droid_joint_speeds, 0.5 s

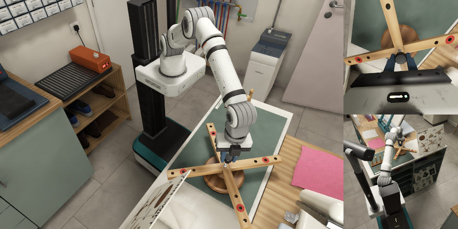R joints 32 48 68 0 64 -163, 628 -355 129, 0 0 -100, 76 66 -1, 30. Torso joints 548. Base. Camera 783 -826 820, -47 52 -71, 76 65 -2

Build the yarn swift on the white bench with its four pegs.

[0.00, 0.03, -0.01, 0.00, -0.02, 0.00, 0.99, 0.000, 0.000, 0.000, 0.000]
